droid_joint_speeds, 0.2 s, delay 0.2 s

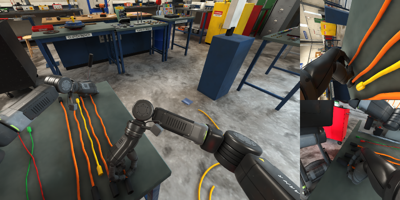R joints 74 9 -70 88 113 -88 -37, 318 79 -1, -45 -12 -89, -51 85 15, 0, tips 17 38 107, 19 53 108, 7 43 64, -10 41 58, -21 40 52. L joints 80 42 -62 63 70 -48 -55, 740 343 1, 49 37 -79, -54 84 6, 0, tips 18 -38 106, 19 -55 107, 6 -44 66, -10 -41 58, -21 -40 52. Torso joints 175. Base. Head 0 30. Camera 173 1 445, 77 0 -64, 0 -100 0

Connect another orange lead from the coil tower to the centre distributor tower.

[0.11, 0.10, 0.09, 0.35, -0.16, 0.15, 0.11, 1.00, -0.001, 0.009, -0.005, 0.000, 0.000, 0.000, 0.000, 0.004, -0.005, 0.000, 0.000, 0.000, -0.003, 0.007, -0.006, 0.20, -0.13, 0.09, -0.31, 0.34, -0.47, -0.10, 0.99, 0.000, 0.014, 0.015, -0.005, -0.010, 0.018, 0.000, -0.005, -0.004, 0.000, 0.000, 0.000, -0.001, -0.005, -0.004, 0.001, 0.000, 0.000, 0.00, 0.00, 0.00]
